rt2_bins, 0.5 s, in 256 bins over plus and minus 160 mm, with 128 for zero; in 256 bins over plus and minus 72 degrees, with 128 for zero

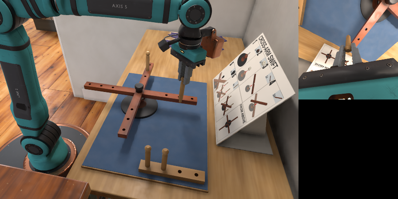R 681 -20 209, 0 0 -100, -60 80 0, 17. Camera 597 -616 609, -4 77 -64, 100 7 2

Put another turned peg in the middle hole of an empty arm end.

0 128 151 119 128 128 128 233
